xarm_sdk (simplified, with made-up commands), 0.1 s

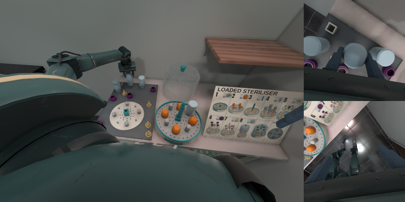R 404 -213 358, 0 0 -100, 0 -100 0, 110. L 520 578 145, 23 26 -94, 74 -67 0, 50. Base. Head 36 49. Camera 92 46 597, 53 39 -75, 59 -80 0
right.set_servo_cartesian([404.0, -213.2, 357.5, -179.9, 0.1, 0.0])
right.set_gripper_position(850)
left.set_servo_cartesian([520.4, 578.5, 144.5, -179.8, -20.0, 48.0])
left.set_gripper_position(388)
base.move(0.0, 0.0, 0.0)
head.move(36.4, 48.7)

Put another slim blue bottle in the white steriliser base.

right.set_servo_cartesian([404.1, -213.4, 357.4, -179.9, 0.0, 0.0])
left.set_servo_cartesian([487.6, 537.2, 161.5, -179.7, -19.6, 44.0])
left.set_gripper_position(358)
